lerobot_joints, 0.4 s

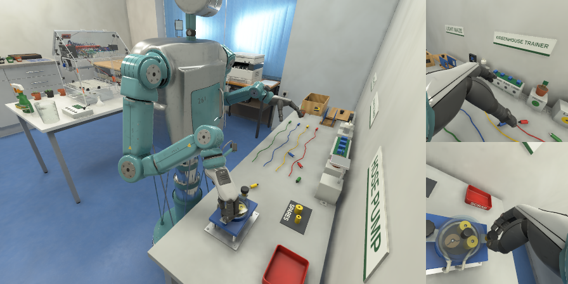R joints 4 19 -11 132 -9 -103 45, 392 -286 110, 0 0 -100, 83 -56 0, 23, tips 15 27 124, 24 66 125, 6 64 126. L joints -24 23 20 144 13 -56 79, 396 343 202, 66 -40 -63, -59 -80 -11, 96, tips 15 12 123, 21 -106 124, 4 -106 125. Torso joints 389. Base. Camera 572 -658 575, -46 74 -49, 83 55 4
{"right_j1.pos": 4.3, "right_j2.pos": 18.9, "right_j3.pos": -10.8, "right_j4.pos": 132.0, "right_j5.pos": -9.0, "right_j6.pos": -103.0, "right_j7.pos": 45.4, "right_grip.pos": 24, "right_thumb_x.pos": 15.4, "right_thumb_y.pos": 26.7, "right_thumb_z.pos": 124.1, "right_index_x.pos": 23.7, "right_index_y.pos": 65.6, "right_index_z.pos": 125.3, "right_middle_x.pos": 6.0, "right_middle_y.pos": 64.4, "right_middle_z.pos": 125.9, "left_j1.pos": -24.1, "left_j2.pos": 23.2, "left_j3.pos": 19.6, "left_j4.pos": 143.8, "left_j5.pos": 12.6, "left_j6.pos": -56.3, "left_j7.pos": 79.0, "left_grip.pos": 100, "left_thumb_x.pos": 15.1, "left_thumb_y.pos": 11.9, "left_thumb_z.pos": 123.1, "left_index_x.pos": 21.2, "left_index_y.pos": -105.6, "left_index_z.pos": 124.3, "left_middle_x.pos": 4.1, "left_middle_y.pos": -106.1, "left_middle_z.pos": 125.3, "t1.pos": 389.1, "forward.pos": 0.0, "left.pos": 0.0, "turn_left.pos": 0.0}

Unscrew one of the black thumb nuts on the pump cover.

{"right_j1.pos": 1.4, "right_j2.pos": 24.5, "right_j3.pos": -7.7, "right_j4.pos": 133.4, "right_j5.pos": 3.0, "right_j6.pos": -95.3, "right_j7.pos": 37.3, "right_grip.pos": 6, "right_thumb_x.pos": 15.9, "right_thumb_y.pos": 39.2, "right_thumb_z.pos": 121.3, "right_index_x.pos": 22.8, "right_index_y.pos": 58.4, "right_index_z.pos": 123.6, "right_middle_x.pos": 6.0, "right_middle_y.pos": 57.0, "right_middle_z.pos": 123.1, "left_j1.pos": -24.1, "left_j2.pos": 23.1, "left_j3.pos": 19.6, "left_j4.pos": 143.8, "left_j5.pos": 12.5, "left_j6.pos": -56.4, "left_j7.pos": 79.0, "left_grip.pos": 100, "left_thumb_x.pos": 15.1, "left_thumb_y.pos": 11.9, "left_thumb_z.pos": 123.1, "left_index_x.pos": 21.2, "left_index_y.pos": -105.6, "left_index_z.pos": 124.3, "left_middle_x.pos": 4.1, "left_middle_y.pos": -106.1, "left_middle_z.pos": 125.3, "t1.pos": 389.2, "forward.pos": -0.1, "left.pos": 0.0, "turn_left.pos": 0.0}
